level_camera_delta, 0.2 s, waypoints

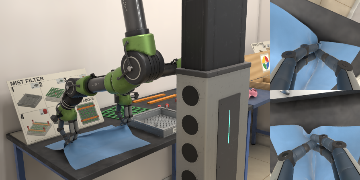R -64 500 1426, 0 100 0, 67 1 -74, 0, tips 0 -5 142, 12 -1 144, -12 -1 145. L -279 499 1226, 0 100 0, -84 0 54, 0, tips 0 8 144, 12 -3 145, -12 -4 146. Base. Camera 559, -1 24 97, 100 3 0

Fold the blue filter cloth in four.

R500497499500500500500t500516491i500486492m500486492 L500498500500500500500t500478487i500517491m500517491 B500500500
